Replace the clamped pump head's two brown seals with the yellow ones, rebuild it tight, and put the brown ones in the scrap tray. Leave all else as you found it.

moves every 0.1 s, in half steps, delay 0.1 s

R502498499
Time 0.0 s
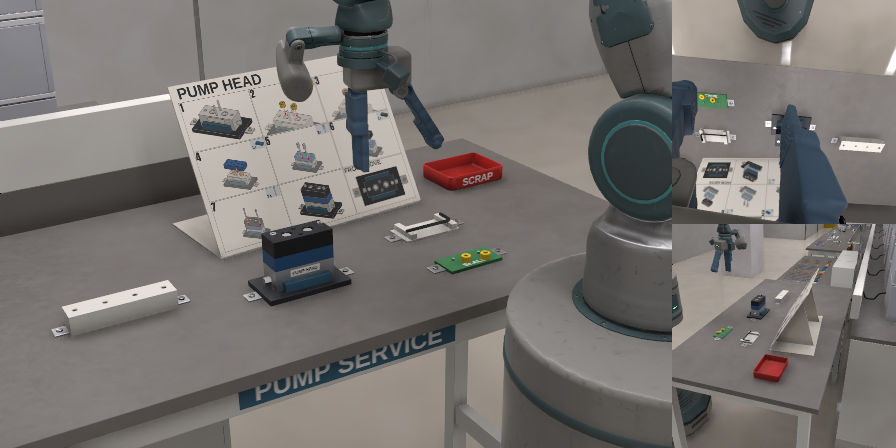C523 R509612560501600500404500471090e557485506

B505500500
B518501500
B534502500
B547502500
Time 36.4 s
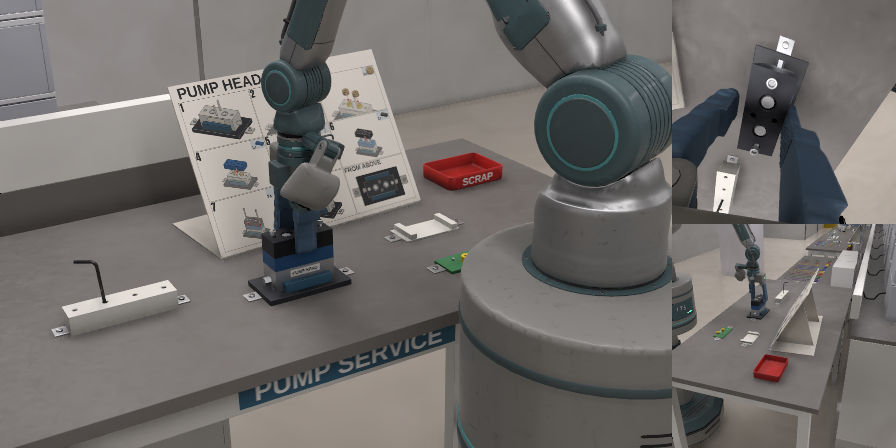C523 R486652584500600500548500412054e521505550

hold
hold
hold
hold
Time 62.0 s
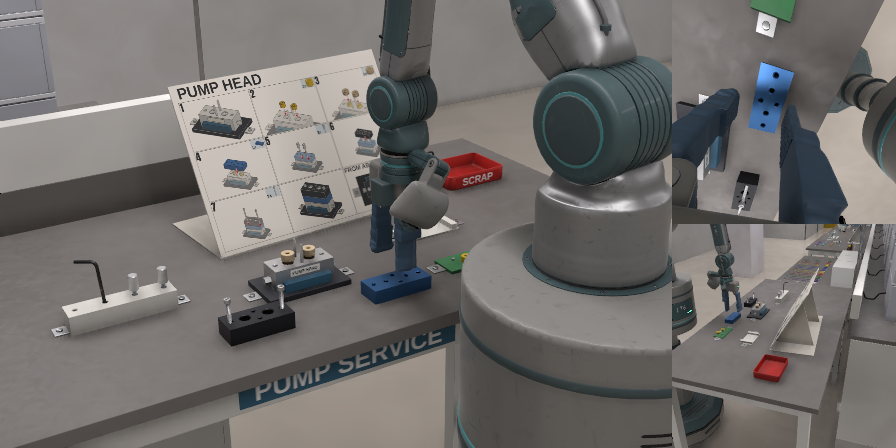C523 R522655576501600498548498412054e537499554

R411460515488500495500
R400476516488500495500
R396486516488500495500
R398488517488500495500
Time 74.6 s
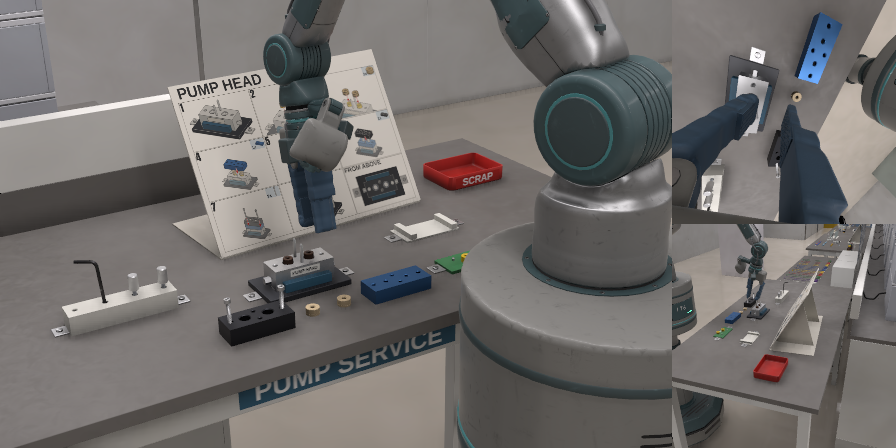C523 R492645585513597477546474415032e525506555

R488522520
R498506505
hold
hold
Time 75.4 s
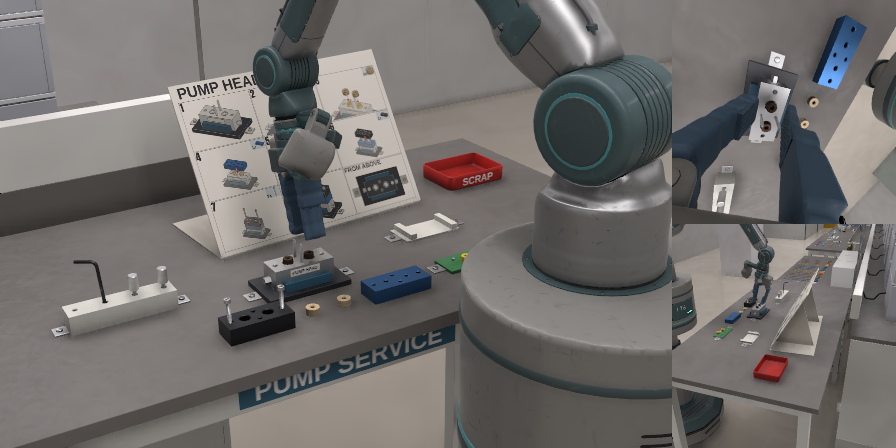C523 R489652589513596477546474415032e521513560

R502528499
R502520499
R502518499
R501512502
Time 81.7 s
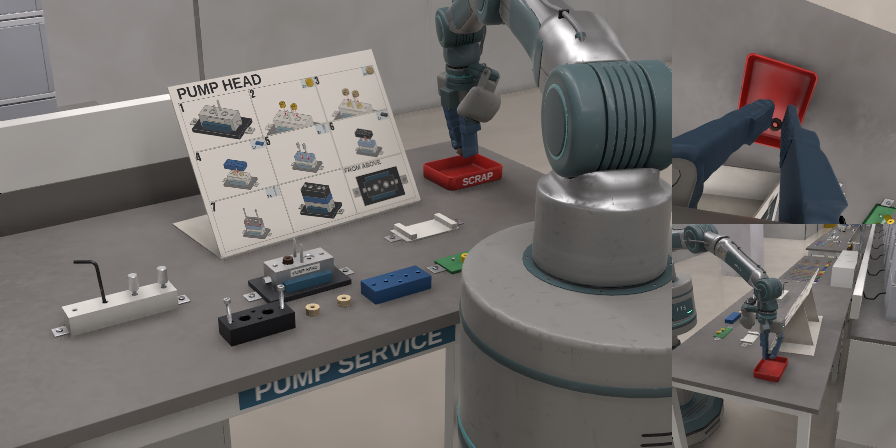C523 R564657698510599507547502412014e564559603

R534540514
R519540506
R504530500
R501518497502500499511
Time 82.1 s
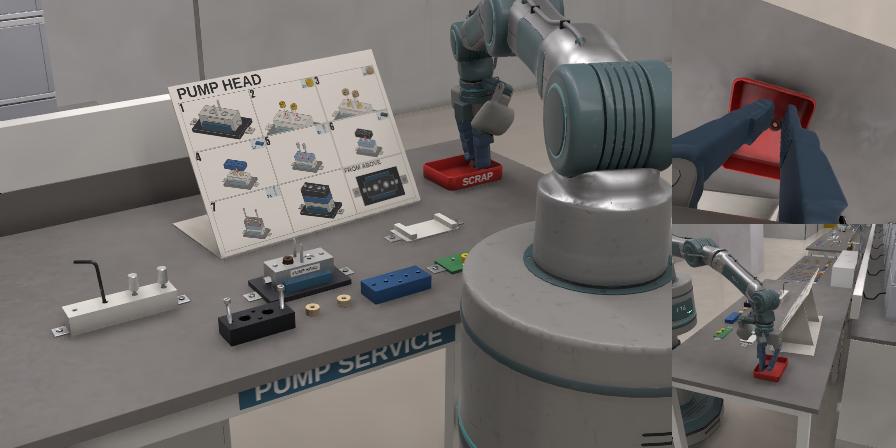C523 R571665701510599507547501412014e568571605

R498506496
R499500494
hold
hold
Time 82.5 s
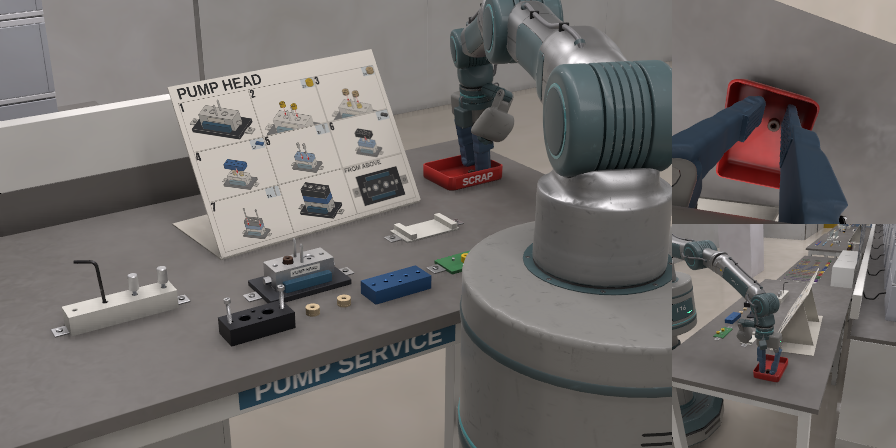C523 R570667701510599507547502412025e568574605

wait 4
R499494494
hold
hold
hold
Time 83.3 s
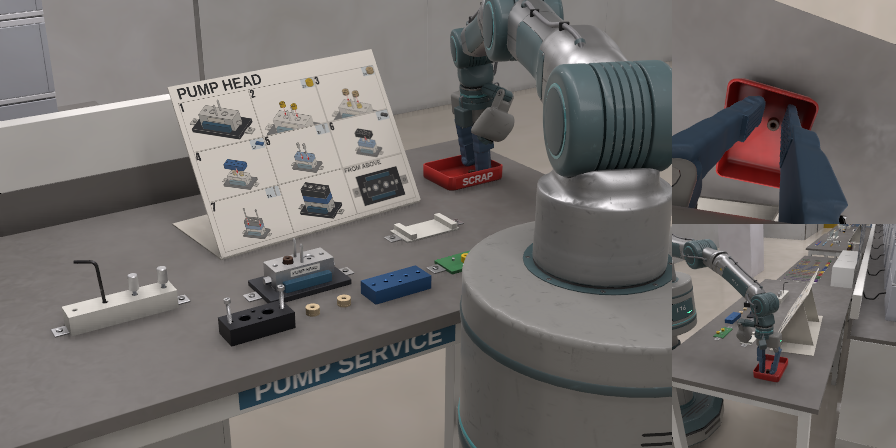C523 R571667701510599507547502412025e568573605

R501494493
R501486493
R501466493
R498448492
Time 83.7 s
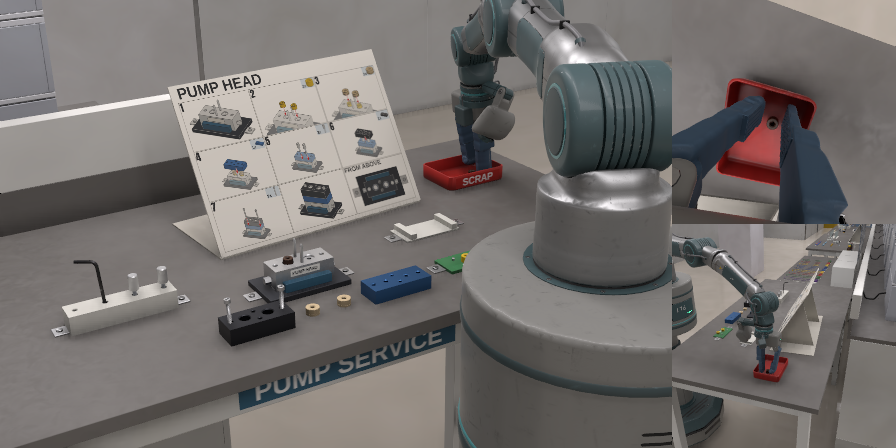C523 R571666701510599507547502412025e568571605

R497440481500502500500
R494446463496506500511
R487462430493508499500
R481480402489510501500
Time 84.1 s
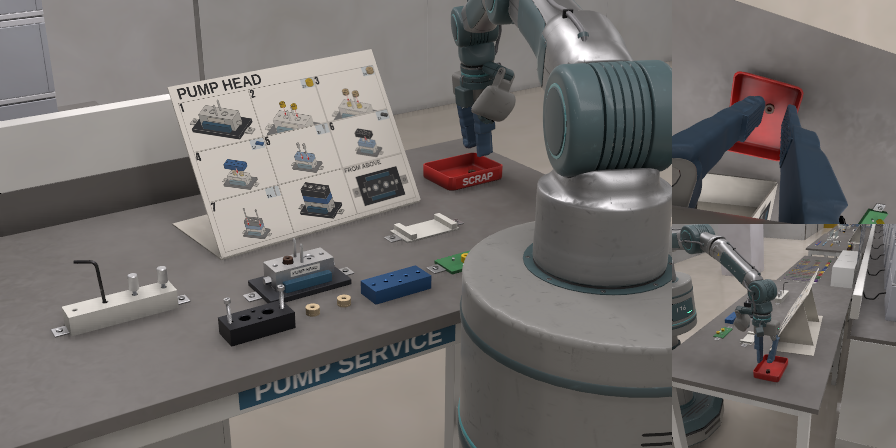C523 R570655696510599506544501410025e568559603

R476492384489510501500
R476496380488510502500
R476498380487510500500
R477498381487512500500
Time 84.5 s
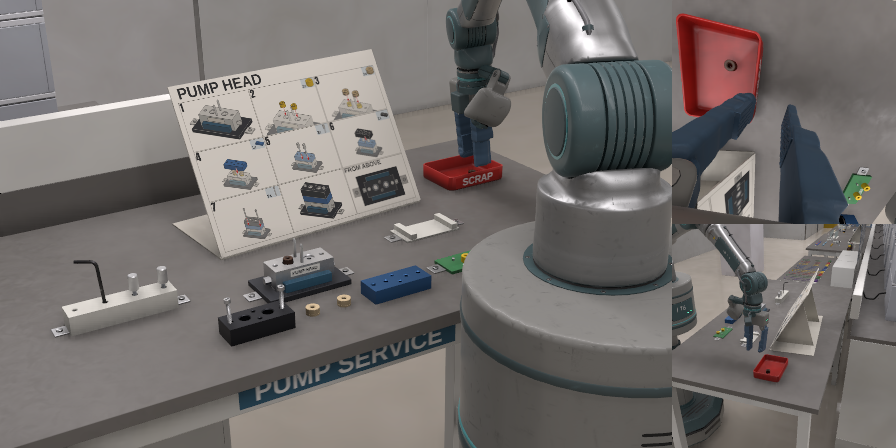C523 R566654674510600499538495408036e566538596

R477498381489512501500
R477498381488512502500
R477498381487512500500
R478498383487512500500
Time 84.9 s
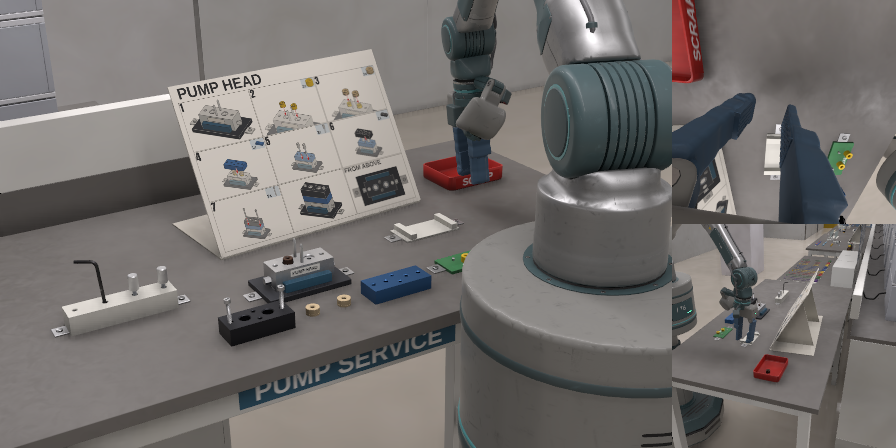C523 R561654650509599491530488405036e563524589

R477498381488512502500
R477498381488510502500
R477498381488510502500
R476500384487512500500
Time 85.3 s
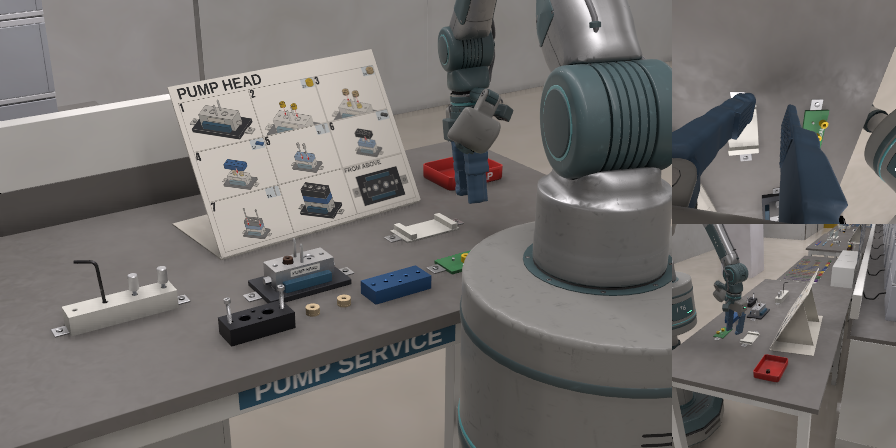C523 R557654627507598483523481405036e561515582

R478500383487512500500
R479504389488510502500
R482514413490508503500
R489522443492506502500
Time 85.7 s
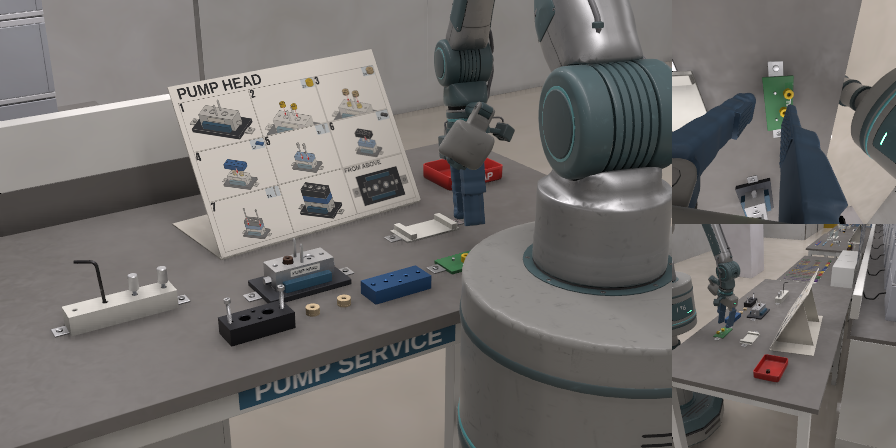C523 R552655604505597475516474405036e558509576

R495518473496504500500
hold
hold
hold
hold
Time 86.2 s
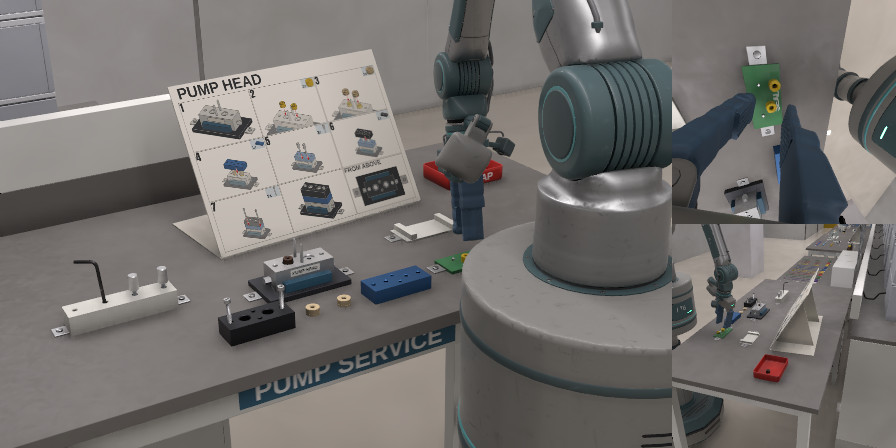C523 R551658600504596472514472405036e557510576

hold
R500500500
R501500502
hold
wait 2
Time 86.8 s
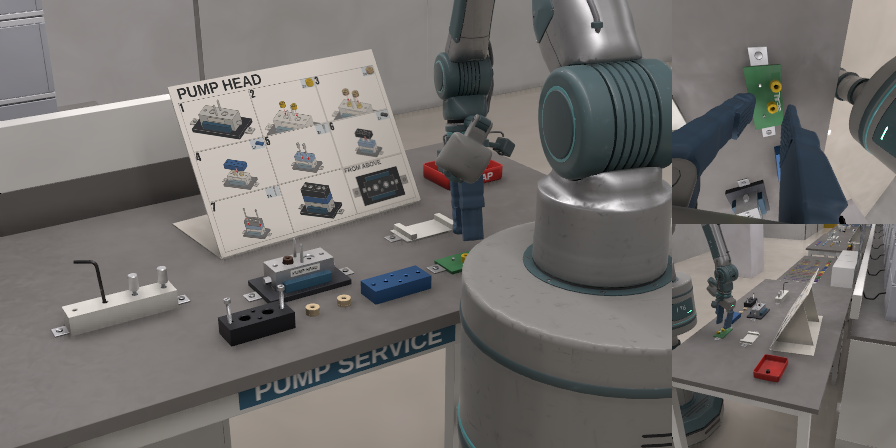C523 R551658600504596472514472405036e557510577

R498526492500500500486
R498550488
R496550488498500501500
R498530496
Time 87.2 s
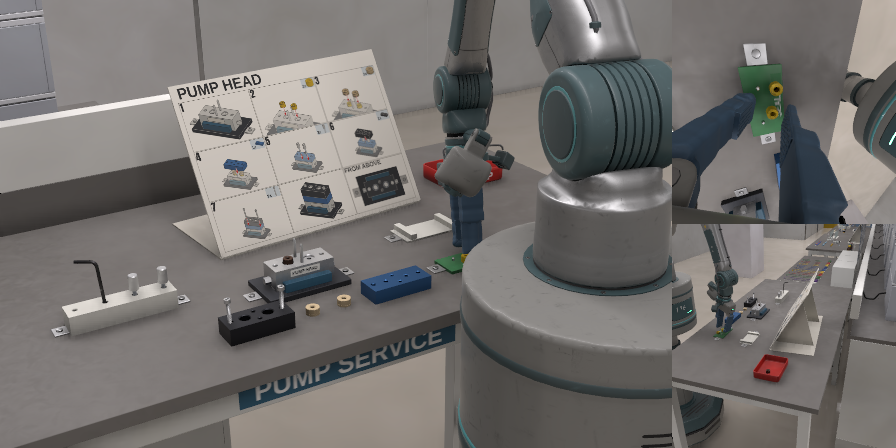C523 R551665599505596472514471405031e556513579

R500518500
R502516499
R502510499
R501508497500500500489
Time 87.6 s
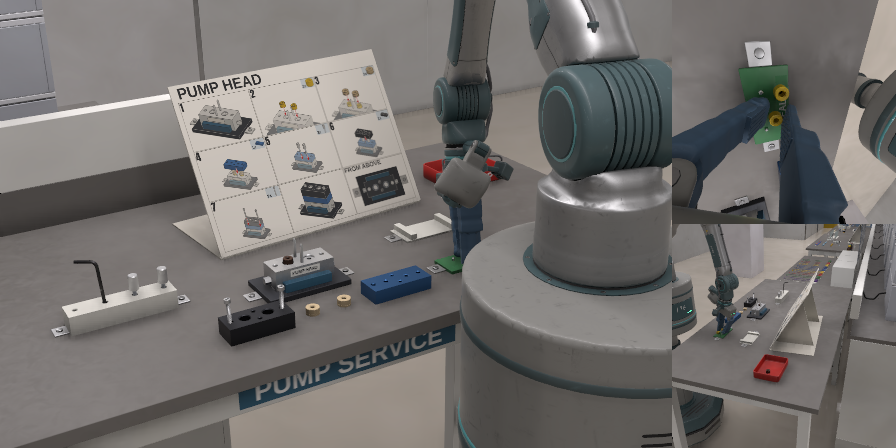C523 R551668599504596472514472405019e556517582

hold
hold
hold
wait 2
R502480495500498500500
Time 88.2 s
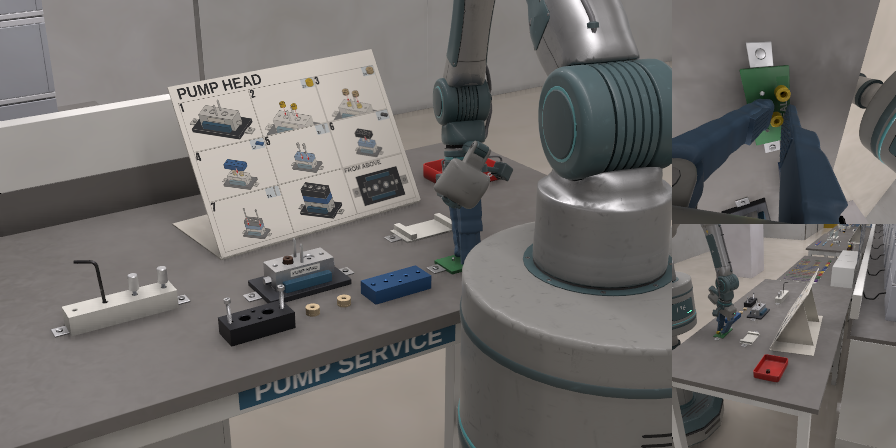C523 R551668599504596472514472405014e555517582

R501450493500494500500
R493414495500490500500
R478398493500488500500
R447412489500488500500
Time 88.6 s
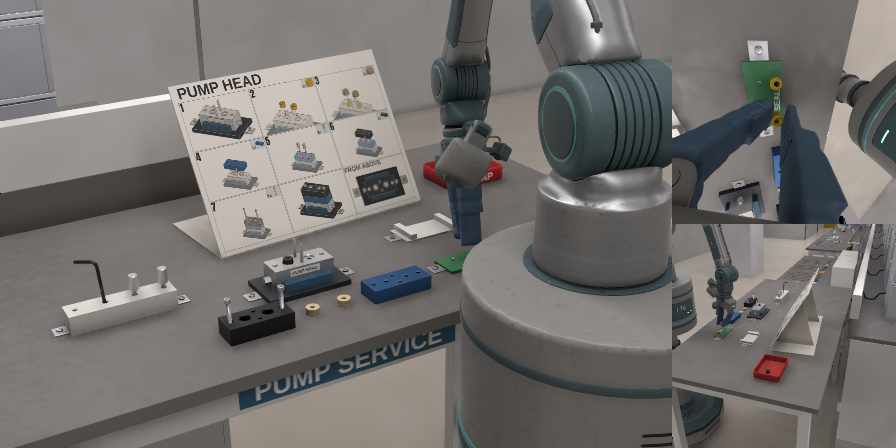C523 R550657599505596473519472406014e556511577

R417440482497486499500
R392468479497486499500
R383484479498486501500
R381490478499486503500
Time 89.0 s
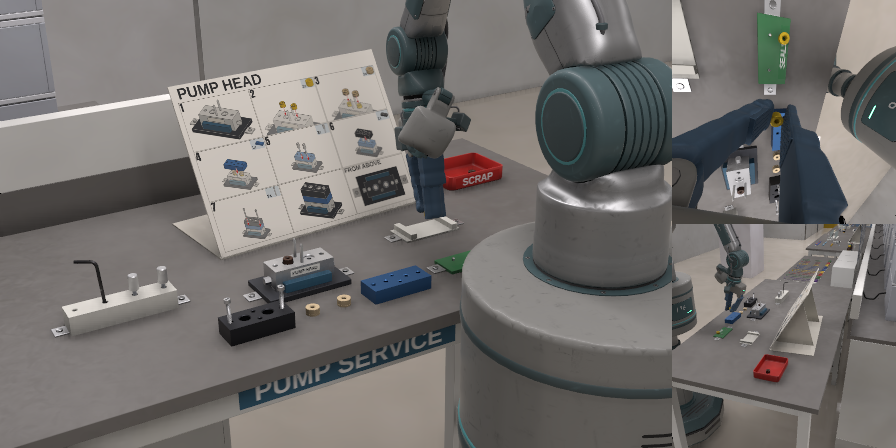C523 R533646596509596473527471408014e549503567

R380490477499486503500
R380490477499486503500
R381492478501486502500
R386500480501486502500
